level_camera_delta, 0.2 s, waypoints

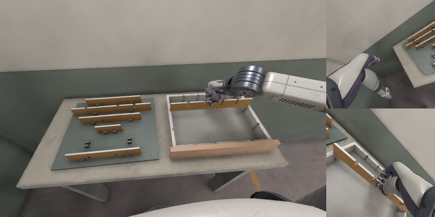R 208 438 411, 2 100 2, -21 -2 98, 2, tips 15 37 124, 22 55 126, 4 53 125, -12 51 122, -28 51 109. L -556 210 139, 0 100 0, 19 0 -98, 96, tips 15 12 123, 21 -106 124, 4 -106 125, -13 -107 122, -28 -104 102. Base. Head -11 50. Camera 1359, 0 76 65, 100 0 0

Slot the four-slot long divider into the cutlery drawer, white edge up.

R500511500499499501498t500511497i499493498m500498499r499500500l500500500 L500500499 B500500500 E501500
